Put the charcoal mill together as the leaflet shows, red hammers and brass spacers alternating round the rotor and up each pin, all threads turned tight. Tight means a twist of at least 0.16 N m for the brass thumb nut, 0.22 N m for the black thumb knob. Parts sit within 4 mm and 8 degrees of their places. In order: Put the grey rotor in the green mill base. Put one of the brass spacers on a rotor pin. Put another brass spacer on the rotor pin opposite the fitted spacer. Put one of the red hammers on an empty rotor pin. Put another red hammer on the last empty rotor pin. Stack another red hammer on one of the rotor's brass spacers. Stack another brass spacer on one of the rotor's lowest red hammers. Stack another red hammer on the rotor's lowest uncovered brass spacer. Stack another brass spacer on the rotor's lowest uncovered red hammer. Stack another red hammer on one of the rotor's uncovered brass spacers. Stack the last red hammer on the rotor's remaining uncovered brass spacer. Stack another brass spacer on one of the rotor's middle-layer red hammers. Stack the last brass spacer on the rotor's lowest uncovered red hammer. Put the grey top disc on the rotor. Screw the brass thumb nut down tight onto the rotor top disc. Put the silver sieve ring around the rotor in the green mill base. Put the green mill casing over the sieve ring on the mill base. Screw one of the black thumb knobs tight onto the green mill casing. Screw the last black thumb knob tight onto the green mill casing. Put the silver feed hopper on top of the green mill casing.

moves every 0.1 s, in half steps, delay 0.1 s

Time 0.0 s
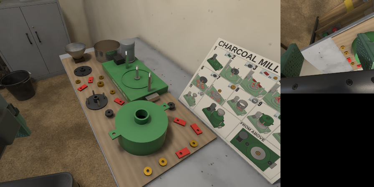C542 R450564277500600500482500598094e369494291

hold
B504500503
B514500512
B528501525
B541501538
R503502504 B551502547
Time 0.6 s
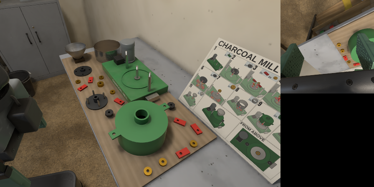C542 R456564282500600500479500598094e374494293

B559503553
B564504558
B564503556
B560503552
B554503547
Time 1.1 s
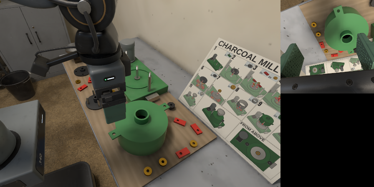C542 R487564315500600500459500591094e402494307

B544502539
R498498498 B532501526
B518501514
hold
R497498496
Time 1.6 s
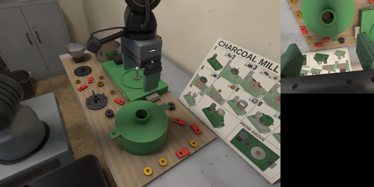C542 R501564335499600500449500586094e419494319

hold
hold
hold
hold
R487508510500500500460 B500500500
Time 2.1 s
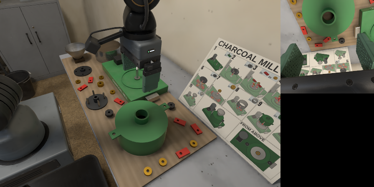C542 R500564334500600500449500586094e419494319

R469520523500500500460
R442536541500500500460
R421548555500502500460
R407560565500502500460
R404568570500500500462
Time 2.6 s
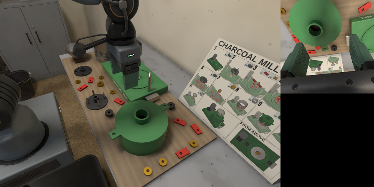C542 R487572344500600500450500587067e413493319

R403576568502500500500
R405580567502502502500
R409584565
R411588564
R416588560
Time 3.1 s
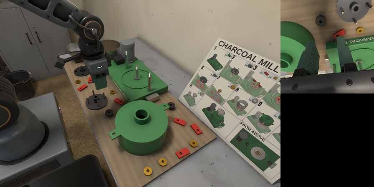C542 R463593361500600499451500587034e409493317

R423580554502502500500
R442562541
R462540526
R484520513
R495506505
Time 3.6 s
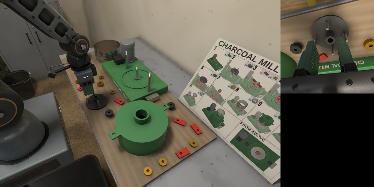C542 R448609372500600500452501588034e415494327

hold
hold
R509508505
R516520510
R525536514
